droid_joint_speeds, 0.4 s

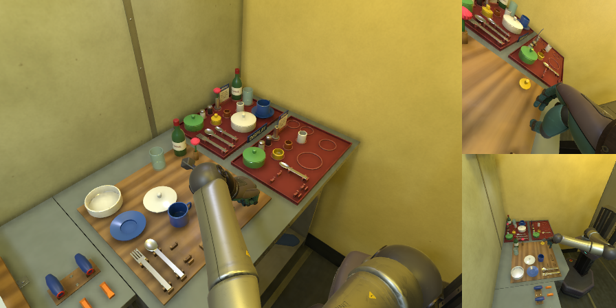R joints -55 72 -91 109 39 66 65, 439 -123 57, 0 -2 -100, -33 -94 2, 25, tips 15 26 125, 24 67 125, 6 67 125, -10 40 66, -21 39 60. Torso joints 587. Base. Camera 256 357 707, 29 -69 -67, -92 -40 1

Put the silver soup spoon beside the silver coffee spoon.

[-0.19, 0.12, 0.04, -0.47, 0.00, 0.46, 0.46, 0.74, 0.000, 0.000, 0.000, 0.000, 0.000, 0.000, 0.000, 0.000, 0.000, 0.000, 0.000, 0.000, 0.000, 0.000, 0.000, -0.001, 0.000, 0.000, 0.000]
